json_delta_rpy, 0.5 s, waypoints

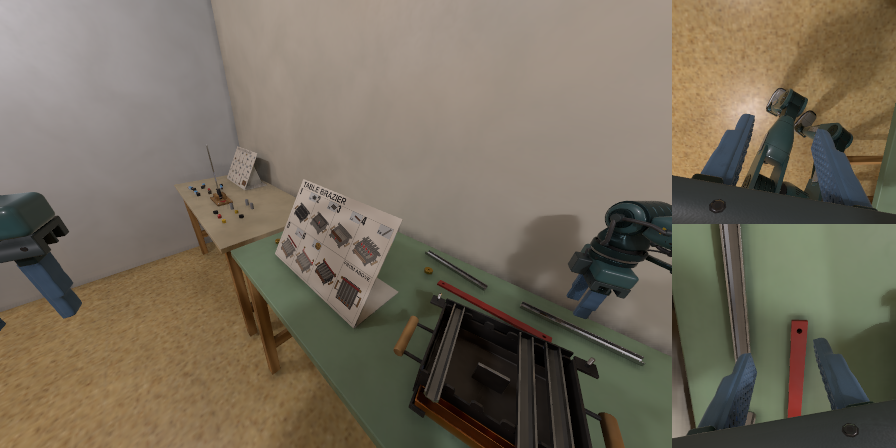R 443 -557 120, -1 1 -100, -81 58 1, 50. L 299 310 313, 0 0 -100, 41 -91 0, 50. Base. Camera 120 -5 508, 88 -5 -48, -5 -100 0

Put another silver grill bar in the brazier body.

{"right": {"position": {"x": 13.5, "y": -63.1, "z": -30.3}, "rotation": {"roll": -0.5, "pitch": -0.6, "yaw": -13.8}}, "left": {"position": {"x": -0.1, "y": 0.1, "z": -0.3}}}
